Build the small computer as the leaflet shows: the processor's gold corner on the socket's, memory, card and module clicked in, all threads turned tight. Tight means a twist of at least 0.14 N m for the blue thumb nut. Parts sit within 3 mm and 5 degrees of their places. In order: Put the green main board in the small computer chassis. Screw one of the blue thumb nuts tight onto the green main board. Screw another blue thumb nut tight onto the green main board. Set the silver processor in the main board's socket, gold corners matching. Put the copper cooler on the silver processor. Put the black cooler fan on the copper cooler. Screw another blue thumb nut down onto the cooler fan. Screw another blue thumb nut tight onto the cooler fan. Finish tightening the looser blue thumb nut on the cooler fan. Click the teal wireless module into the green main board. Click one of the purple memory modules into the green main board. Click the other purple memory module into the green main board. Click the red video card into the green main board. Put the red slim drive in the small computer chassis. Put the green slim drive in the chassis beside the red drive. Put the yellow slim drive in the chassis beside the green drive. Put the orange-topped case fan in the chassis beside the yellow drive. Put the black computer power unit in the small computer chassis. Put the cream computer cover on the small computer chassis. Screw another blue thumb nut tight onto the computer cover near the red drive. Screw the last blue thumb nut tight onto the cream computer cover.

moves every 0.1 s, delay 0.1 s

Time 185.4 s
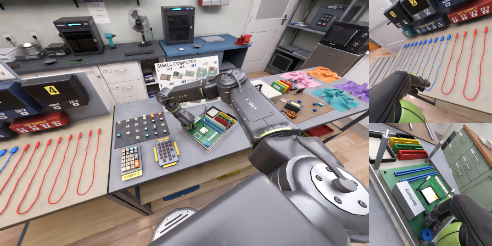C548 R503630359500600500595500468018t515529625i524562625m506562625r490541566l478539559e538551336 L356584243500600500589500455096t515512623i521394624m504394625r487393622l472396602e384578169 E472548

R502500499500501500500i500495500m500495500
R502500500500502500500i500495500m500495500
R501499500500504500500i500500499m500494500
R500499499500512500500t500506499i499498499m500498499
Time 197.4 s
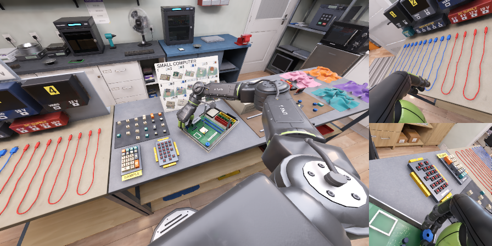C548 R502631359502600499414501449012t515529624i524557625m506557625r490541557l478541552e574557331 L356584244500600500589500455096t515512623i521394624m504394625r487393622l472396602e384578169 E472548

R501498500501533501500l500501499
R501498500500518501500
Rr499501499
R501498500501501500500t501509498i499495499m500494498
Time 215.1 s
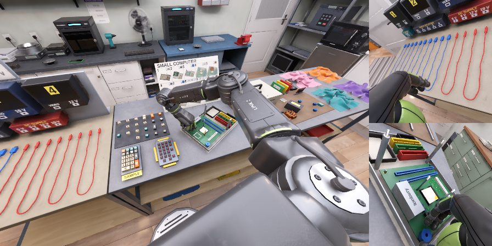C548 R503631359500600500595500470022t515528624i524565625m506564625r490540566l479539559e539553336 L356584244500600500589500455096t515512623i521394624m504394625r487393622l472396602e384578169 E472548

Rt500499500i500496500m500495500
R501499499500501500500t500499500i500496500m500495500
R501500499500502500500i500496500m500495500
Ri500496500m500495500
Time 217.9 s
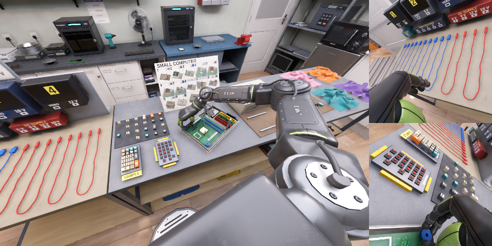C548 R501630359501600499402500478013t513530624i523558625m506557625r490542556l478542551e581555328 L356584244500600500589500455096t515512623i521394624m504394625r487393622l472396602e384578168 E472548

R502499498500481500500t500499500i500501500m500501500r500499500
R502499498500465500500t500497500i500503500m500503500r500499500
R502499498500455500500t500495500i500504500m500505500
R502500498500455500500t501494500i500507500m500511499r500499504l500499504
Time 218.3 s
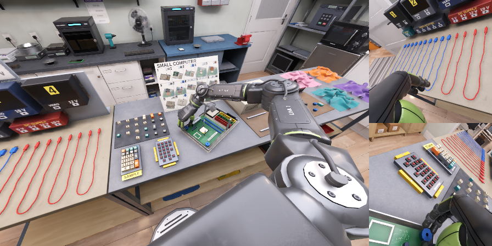C548 R502630359501600499422500437019t513527624i524562625m506561626r490542556l478542551e571558332 L356584244500600500589500455096t515512623i521394624m504394625r487393622l472396602e384578169 E472548

R501499498500472500500t501499500m500510499l500499503
Rt501501500m500505500r500499507l501498506
Rt501502500i500501500l500500503
Rm500498500r500500504l500500503
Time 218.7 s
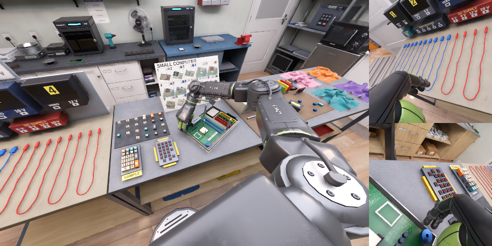C548 R502630359501600499440500420028t514526624i524568625m506569625r490540563l478540557e565558334 L356584243500600500589500455096t515512623i521394624m504394625r487393622l472396602e384578169 E472548

Rt501505500i500495500m500495500r500500503l501499503
Rl501499503
R500500499i500495500m500495500
R500499498500501500500t500498500i500495500m500495500
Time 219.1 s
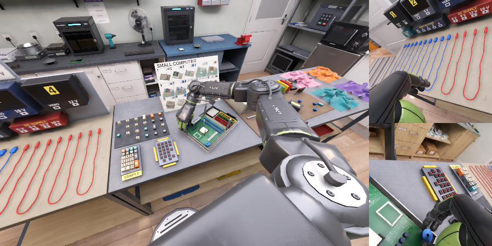C548 R502630359501600499440500420020t515528624i524563625m506564625r490540566l479539560e564558334 L356584244500600500589500455096t515512623i521394624m504394625r487393622l472396602e384578169 E472548

Ri500495500m500495500
R501499499500502500500i500495500m500495500
Ri500495500m500495500
R501499500500501500500i500495500m500495500
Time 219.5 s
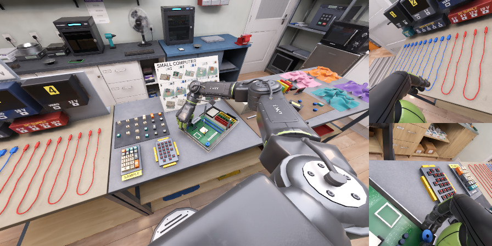C548 R502630358501600499438500421017t515526624i524558626m506559626r490540566l479539560e565558334 L356584244500600500589500455096t515512623i521394624m504394625r487393622l472396602e384578169 E472548

R501500500501504500500t500504499i499498499m500499499
R501500500501518500500t501510498i499496498m500496497r500500498l500500498
R501500501500533500500t501517496i498494497m500494496r500500497
R501499501500542501500t502515497l501500497
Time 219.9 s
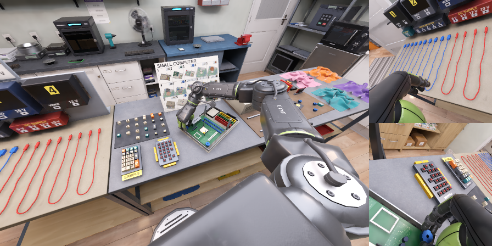C548 R502631359502600499420501441014t514528624i524556625m506559625r490540564l479539558e572558332 L356584244501600500589500455096t515512623i521394624m504394625r487393622l472396602e384578169 E472548

R501498501500543501500t503515496i498494497m499491496r500500497
R501498500500528501500i498493498m499490496r500500497l501501497
Rt505514496m499489495r500500497
Rt506514496r500500497l500500498
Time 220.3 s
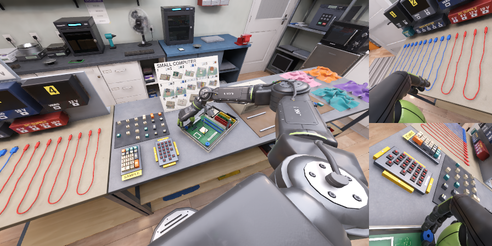C548 R501631359501600499402500478013t512530624i523555625m506560626r490540561l479540555e581555328 L356584244500600500589500455096t515512623i521394624m504394625r487393622l472396602e384578169 E472548

Ri499493497r500500497l500500498
Rt505511497i499495498m500492497
Rt501504499i500498499m500497499r500500501l500501500
R501499500500498500500t500499500i500501500m500501500l500500501e498497501
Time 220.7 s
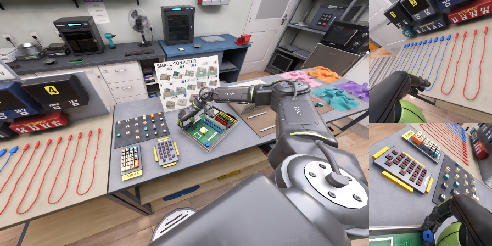C548 R502630359501600499402500478013t512529624i524556625m507560626r491540559l479540553e581555328 L356584244500600500589500455096t515512623i521394624m504394625r487393622l472396602e384578169 E472548

R501499500500489500500t500497500i500503500m500503500
R501499500501479500500t500495500i499505500m500505500
R501500500500470500500t501494500i500512500m500508499r500500502l501499502
R501499499500463499500t502498501i500512500m500506500r500501503l501499503
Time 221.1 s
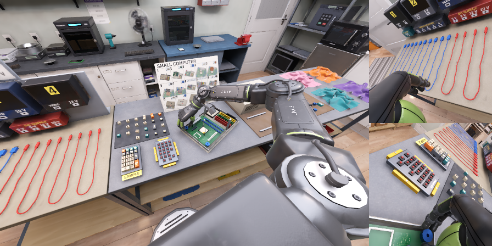C548 R502631359501600500413500451024t512524624i523562625m507565626r491540561l479540555e575557331 L356584244500600500589500455096t515512623i521394624m504394625r487393622l472396602e384578169 E472548

R500499498500460500500t502502501i500507500m500503500r500500504l500499503
R501499498500460500500t502503500i500501500r499500503
R501499498500464499500l500500502
R501499498500471499500r500500502
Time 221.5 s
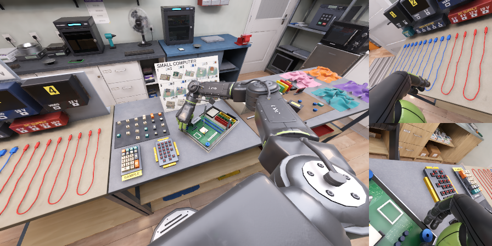C548 R502631359500600500455500411027t514526624i524569625m507569626r490540565l479539558e560559335 L356584244500600500589500455096t515512623i521394624m504394625r487393622l472396602e384578168 E472548

R501499498500484500500i500499500
R501499499500495500500r500500501l500500501
hold
hold
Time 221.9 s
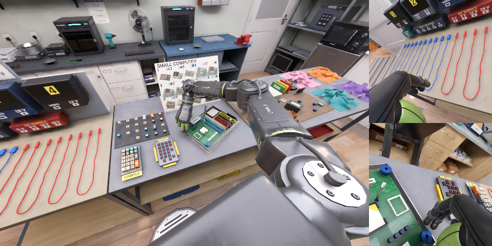C548 R502631358500600500469500405027t515526624i524568625m507569626r490540566l479539559e556559335 L356584243500600500589500455096t515512623i521394624m504394625r487393622l472396602e384578169 E472548

Rt500504500i500495500m500494500
hold
Rt500499500i500495500m500494500
Ri500495500m500494500
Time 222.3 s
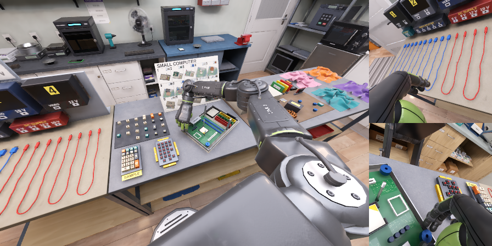C548 R502631358501600500468500405021t515527624i524563625m507563626r490540566l479539559e556559335 L356584243500600500589500455096t515512623i521394624m504394625r487393622l472396602e384578168 E472548

Rt500499500i500495500m500494500
Ri500495500m500494500
Ri500495500m500494499
Ri500495500m500499499
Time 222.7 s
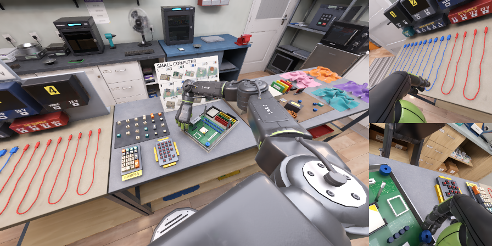C548 R502630358501600500468500405017t515525625i524557626m507557626r490540566l479539559e556559335 L356584244500600500589500455096t515512623i521394624m504394625r487393622l472396602e384578169 E472548

Ri500494500
Rt500509499i499497499m499495498
Rt502520494i498493496m499489495r500500497l500501498
Rt503529490i497488494m499485493l501500497
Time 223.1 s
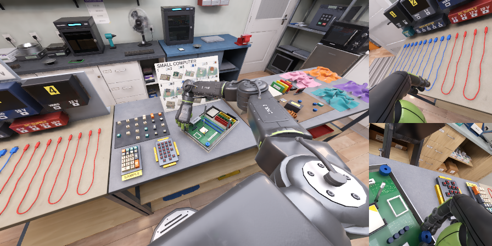C548 R502631358501600500468500405014t515527625i524555626m506557626r490540565l478539559e556559335 L356584244500600500589500455096t515512623i521394624m504394625r487393622l472396602e384578169 E472548

R501500500500503500500t502522493i497489495m499487494r500500497l501501497
R501499500500516500500r500500497l501501498
R501499500500531500500r500500497l501501498
R501500501500541500500t502524492i498488495m499486493r500500497l500500498e537494491
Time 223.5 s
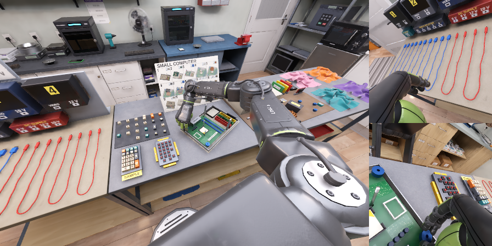C548 R502631358501600499446500416012t513529624i523555625m506557626r490540561l479540555e563559334 L356584244501600500589500455096t515512623i521394624m504394625r487393622l472396602e384578169 E472548

R501499501500541501500t505527490i498487494m499484492r500500497l500500498
R501499501500526501500t508529489i497486494m499483491l500500498
Rt510529489i496488495m498482491r500501497l500501498
Rt511528489m497481490l500501498
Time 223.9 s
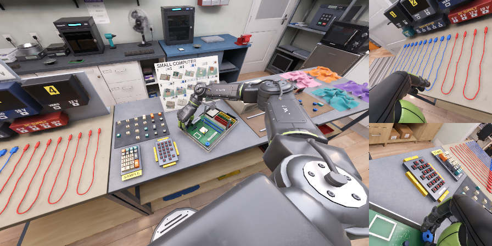C548 R501631359500600499418500443010t509530623i525553625m508558626r490540558l479540553e572557332 L356584244500600500589500455096t515512623i521394624m504394625r487393622l472396602e384578169 E472548

R501499501501500500500t512528489i496488494
hold
R500499501501501500500i496486493r500501499l500501499
R500499501500508500500
